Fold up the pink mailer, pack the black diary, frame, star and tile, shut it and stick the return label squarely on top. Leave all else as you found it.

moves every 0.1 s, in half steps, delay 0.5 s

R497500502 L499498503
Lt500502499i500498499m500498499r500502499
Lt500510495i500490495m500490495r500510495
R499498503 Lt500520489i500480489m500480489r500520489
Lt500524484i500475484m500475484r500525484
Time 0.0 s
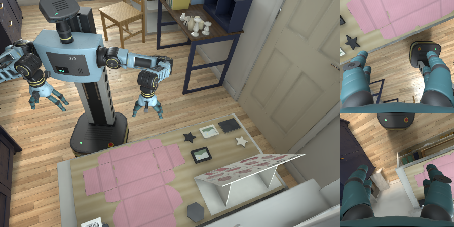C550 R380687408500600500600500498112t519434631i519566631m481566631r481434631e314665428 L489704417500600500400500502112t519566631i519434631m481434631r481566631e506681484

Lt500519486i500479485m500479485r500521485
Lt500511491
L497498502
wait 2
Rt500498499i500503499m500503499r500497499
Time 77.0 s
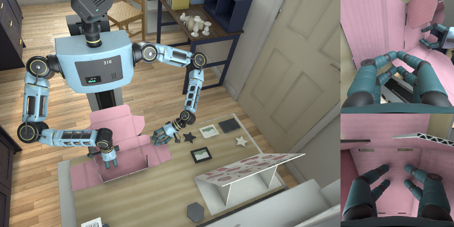C550 R444754375500600499463501593030t519477631i519523631m481523631r481476632e368700381 L500748407426560470444420477000t519506630i519492630m481493630r481506631e549675486

Rm500502501r500503500 L458498453i500504499
Ri500501501m500501501r500502500 L498480426499500503500
Rt500504499i500495499m500495499r500506499 L517476415500500500500
Rt500507498i500490497m500490497r500511497 L516486417502500496500e499532458
Rt500508498i500489497m500489497r500512497 L496496415509500480500
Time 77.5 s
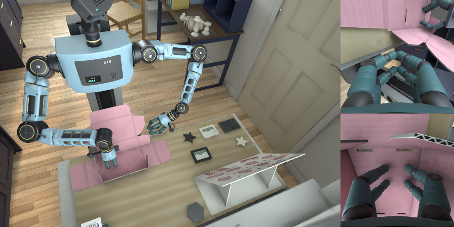C550 R444755375501600499463501593029t519477631i519522630m481522630r481476631e367701381 L492750424423556468448417479000t519505630i519492630m481493631r481506631e549667494

L476502411514500463500r500497498
Rt500502500i500497500m500497500r500508499 L470502405518500450500
Rt500499501i500502501m500502501r500504500 L471500407518498446500m500503498
Rt500497502i500505502m500505502r500501501 L462506429515498453500
Rt500497502i500506503m500507503r500498502 L446512461511496465500
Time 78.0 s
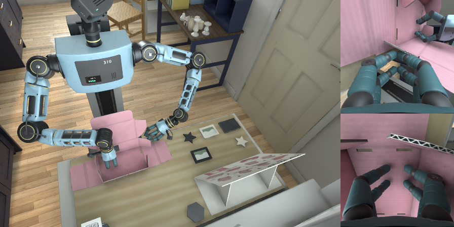C550 R444755375500600499463501593022t519481630i519519629m481518629r481478630e368701381 L489748409423556470448417479000t519505630i519492630m481493631r481506631e548675488

Rt500496502i500507503r500498502 L440516491506498480500
Ri500507502m500507502r500497501 L446514508
Rm500507502r500497501 L465512513
Ri500507502 L487506506
Rt500497501m500507502 L527498494497500507500
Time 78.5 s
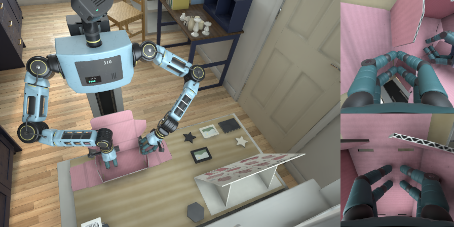C550 R444755375500600498463502593014t519483629i519513628m481513628r481483629e368701381 L484750391443579478426439471000t519505630i519492631m481493630r481506630e547683469

Ri500506502r500497501 L566492489494500516500i500503498m500503499
Rt500496501 L604484503491500527500
R497512502 L624476520486500535500t500499499
R497492499i500507502m500508502r500496502 L627468528486498530500t500504500i500498500m500498500r500502500
R500468493t500495502i500508502r500495502 L621466527489498524500t500513501i500489501m500490501r500511501
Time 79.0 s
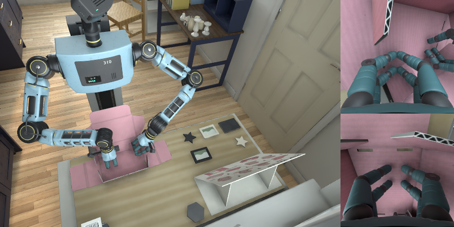C550 R444755375500600499463501593018t519481629i519515629m481515629r481481629e368701381 L476753391451585480421447469000t519505630i519492631m481493630r481506630e544686463

R511434476503500501500 L611468533491500520500t500519501i500483501m500484501r500516501
R523410462504500502500i500504501m500503501 L604474545491500520500r500515501
R539408446508500502500 L595488560491500520500
R555422434512500504500r500499500e577448465 L583502568493500519500t500502500i500496500
R569448423515500505500e594440469 L555520553495502515500i500499500
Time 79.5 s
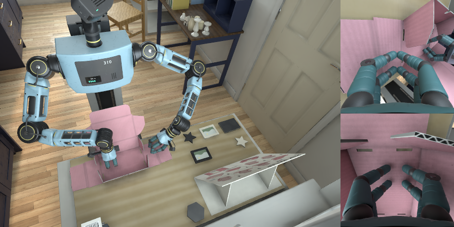C550 R444754375500600500463500593024t519479630i519519630m481519630r481479630e368701381 L498748393436572474433430473000t519507630i519492630m481492630r481507630e548680475

R577470420513500506500 L525530529
R568486431512500504500 L504526510
R551494446 L498514504500500500500i500501500
R528498470503500501500 Lt500499500
hold
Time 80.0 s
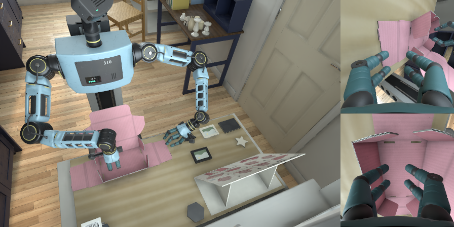C550 R450739367498600504463496593031t519476631i519524631m481523631r481477631e376694375 L518745403427562470443421477033t519525631i519476631m481477631r481523631e549673485

hold
hold
L497498499
hold
R497508502 L496498500
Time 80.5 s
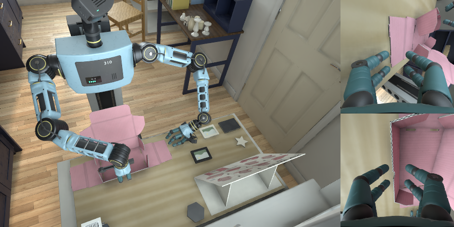C550 R464735353494599513463485592031t519476631i519524631m481524631r481476631e395684373 L521749406425558470446419478031t519524631i519476631m481477631r481523631e549674486

R496520500 L493498500
R494536502 L491498501
R494550506
R494550509499498498500
R494540509 L498500501
R495526508t500505500i500494500m500495500r500505500
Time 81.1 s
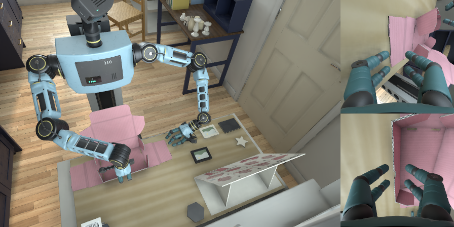C550 R464735353494599513463486592031t519476631i519524631m481524631r481476631e396684374 L521749406425559470446419478031t519523631i519477631m481477631r481523631e549674486

hold
R497504502t500505500m500495500r500505500
Rt500506500i500494500m500495500r500505500
Rt500505500i500494500m500495500r500505500
Rt500505500m500495500r500505500
